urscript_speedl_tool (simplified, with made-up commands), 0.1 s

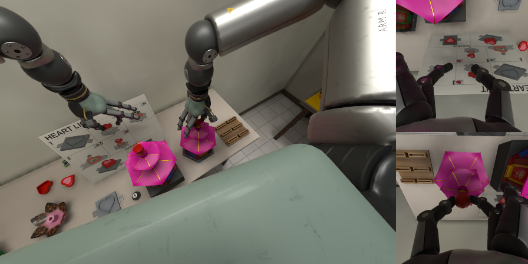R 2 456 311, 0 100 -1, -79 -1 -61, 22, tips 0 -19 144, 23 78 144, 0 20 146, -23 79 145. L -329 415 270, 1 100 0, -90 0 -44, 35, tips 0 27 145, 23 -103 129, 0 -26 147, -23 -102 129. Base. Head -20 60. Camera 1490, 0 87 50, 100 0 0

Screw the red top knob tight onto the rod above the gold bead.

right: speedl(in_tool([0.004, 0.004, 0.000, -0.02, 0.00, 1.50]), a=5)
right: rq_move(241)
right: set_thumb([0.000, 0.000, 0.000])
right: set_index([0.000, 0.000, 0.000])
right: set_middle([0.000, 0.000, 0.000])
right: set_ring([0.000, 0.000, 0.000])
left: speedl(in_tool([0.000, 0.000, 0.000, 0.00, 0.00, 0.00]), a=5)
left: rq_move(184)
left: set_thumb([0.000, 0.000, 0.000])
left: set_index([0.000, 0.000, 0.000])
left: set_middle([0.000, 0.000, 0.000])
left: set_ring([0.000, 0.000, 0.000])
set_base([0.000, 0.000, 0.00])
set_head([0.00, 0.00])
